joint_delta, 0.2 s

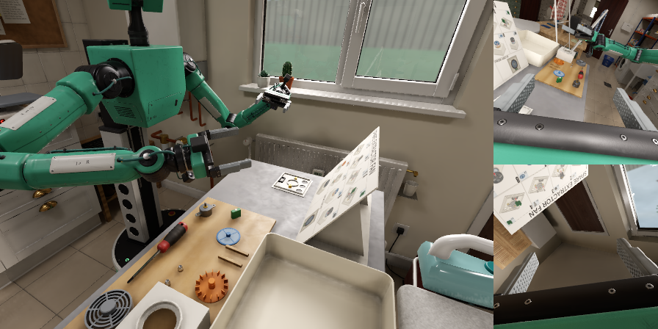R joints 6 72 -13 114 22 9 68, 618 -368 281, 83 55 13, -56 77 31, 110. L joints 32 19 -8 102 -76 81 -38, 580 101 269, 0 -100 -7, -98 -1 19, 110. Torso joints 664. Base. Camera 810 -886 525, -28 84 -47, 94 33 3

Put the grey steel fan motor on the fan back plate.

R553551375469388590353500 L500500500500500500499500 B500500500
